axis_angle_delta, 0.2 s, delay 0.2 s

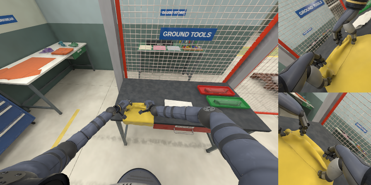R 641 -18 874, 25 8 -97, 93 28 26, 46, tips 14 15 124, 21 76 125, 4 77 126, -13 77 122, -28 79 109. L 628 143 877, 36 -19 -91, -80 44 -41, 45, tips 15 -17 124, 21 -77 125, 4 -77 125, -13 -77 122, -28 -79 109. Base. Head 5 45. Camera 130 7 1579, 70 6 -71, 9 -100 0

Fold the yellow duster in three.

right position: 0.2 -0.5 -0.4; rotation: -0.11 0.51 -0.85 11.8; gripper: 4.9; thumb: -0.1 -0.2 0.1; little: 0.0 0.0 0.0
left position: 0.0 0.0 -0.1; rotation: 0.47 -0.40 -0.79 0.1; gripper: 4.8; thumb: -0.2 0.4 0.1; middle: 0.0 0.0 0.0; little: 0.0 0.0 0.0
